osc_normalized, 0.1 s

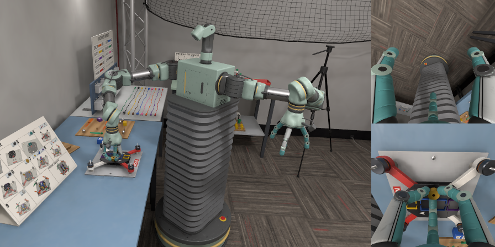R 546 -146 62, 0 -1 -100, 19 -98 1, 18, tips 0 -16 147, 15 9 146, -15 8 146. L 204 579 304, 0 0 -100, 99 15 0, 142, tips 0 82 147, 71 -41 147, -71 -41 147. Base. Camera 1245 872 810, -71 -57 -41, -65 76 6

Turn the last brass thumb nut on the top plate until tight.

[0.001, 0.003, -0.001, -0.005, 0.012, -0.358, 0.95, 0.000, 0.000, 0.000, 0.000, 0.000, 0.000, 0.000, 0.000, 0.000, 0.000, 0.000, 0.000, 0.000, 0.000, 0.000, -1.00, 0.000, 0.000, 0.000, 0.000, 0.000, 0.000, 0.000, 0.000, 0.000, 0.000, 0.000, 0.000]
